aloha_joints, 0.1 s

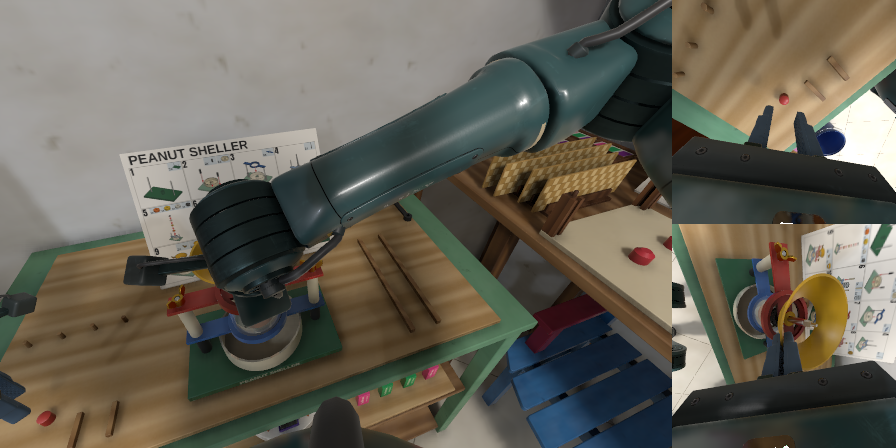R joints 114 1 -101 116 -108 69 4, 363 115 244, 49 27 -83, 74 38 56, 3. L joints 90 105 -108 122 -100 75 -24, 267 460 90, 0 0 -100, -67 -74 0, 31. Torso joints 373. Base. Head 0 40. Camera 114 0 550, 77 0 -64, 0 -100 0
[1.573, 1.835, -1.893, 2.135, -1.745, 1.301, -0.417, 0.28, 1.983, 0.025, -1.766, 2.021, -1.890, 1.206, 0.071, 0.02, 0.373, 0.000, 0.000, 0.000, 0.001, 0.698]

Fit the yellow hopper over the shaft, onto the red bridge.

[1.572, 1.835, -1.893, 2.135, -1.745, 1.300, -0.417, 0.28, 1.938, 0.006, -1.817, 2.026, -1.966, 1.189, 0.116, 0.04, 0.373, 0.000, 0.000, 0.000, 0.002, 0.699]
